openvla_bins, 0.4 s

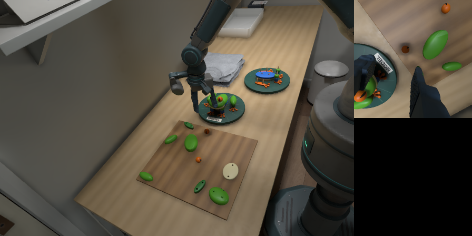R 87 -39 937, 11 75 66, -98 20 -7, 62. Base. Camera 748, -18 -73 -66

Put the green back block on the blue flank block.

88 187 130 134 155 152 176 128 128 128
